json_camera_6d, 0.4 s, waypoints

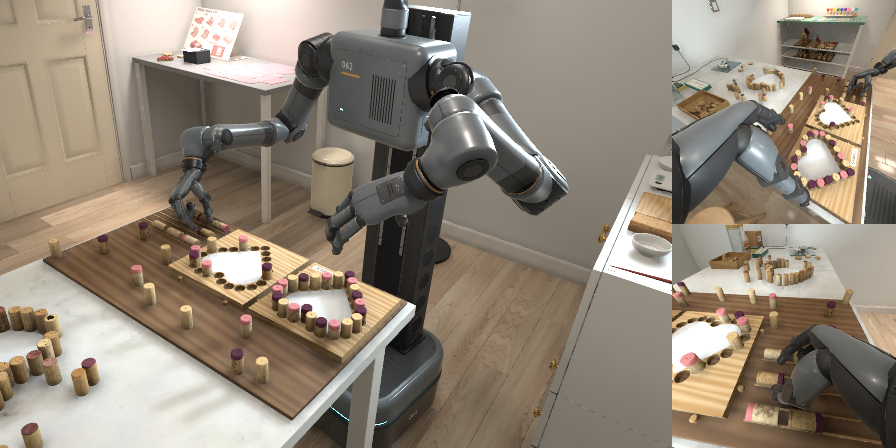R -347 -6 1301, 42 90 11, -70 40 -59, 18, tips 16 22 123, 26 70 124, 6 44 75, -13 40 67. L 53 2 838, -7 52 85, 98 -14 17, 96, tips 17 13 122, 29 -106 123, 6 -107 125, -18 -107 121. Base. Camera 675, 6 -88 -47
{"right": {"position": [-0.347, -0.006, 1.301], "rotation": [0.572, -0.168, -0.803, -0.702, 0.405, -0.586], "gripper": 0.018, "thumb": [0.016, 0.022, 0.123], "index": [0.026, 0.070, 0.124], "middle": [0.006, 0.044, 0.075], "ring": [-0.013, 0.040, 0.067]}, "left": {"position": [0.053, 0.002, 0.838], "rotation": [-0.209, -0.842, 0.497, 0.975, -0.142, 0.170], "gripper": 0.096, "thumb": [0.017, 0.013, 0.122], "index": [0.029, -0.106, 0.123], "middle": [0.006, -0.107, 0.125], "ring": [-0.018, -0.107, 0.121]}, "base": [0.000, 0.000, 0.000]}

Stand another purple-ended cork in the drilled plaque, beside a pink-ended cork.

{"right": {"position": [-0.348, 0.010, 1.308], "rotation": [0.573, -0.168, -0.803, -0.702, 0.405, -0.586], "gripper": 0.013, "thumb": [0.017, 0.028, 0.123], "index": [0.026, 0.066, 0.124], "middle": [0.006, 0.044, 0.074], "ring": [-0.013, 0.040, 0.066]}, "left": {"position": [0.053, 0.002, 0.838], "rotation": [-0.209, -0.842, 0.497, 0.975, -0.142, 0.170], "gripper": 0.096, "thumb": [0.017, 0.013, 0.122], "index": [0.029, -0.106, 0.123], "middle": [0.006, -0.107, 0.125], "ring": [-0.018, -0.107, 0.121]}, "base": [0.000, 0.000, -0.001]}
